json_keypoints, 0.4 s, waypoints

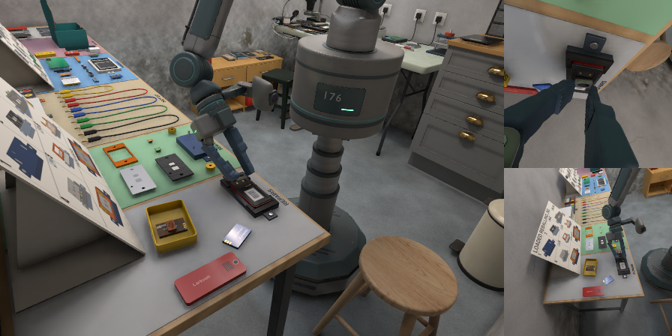R 587 -165 853, 31 63 -71, -80 57 16, 23. Base. Camera 1139 -5 1249, -80 -21 -56, -29 96 5
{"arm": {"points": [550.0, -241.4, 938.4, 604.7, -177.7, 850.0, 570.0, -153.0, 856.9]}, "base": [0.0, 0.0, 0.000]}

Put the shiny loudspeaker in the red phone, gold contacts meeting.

{"arm": {"points": [550.4, -241.8, 931.9, 603.3, -176.7, 844.0, 571.5, -154.2, 850.3]}, "base": [0.0, -0.1, 0.000]}
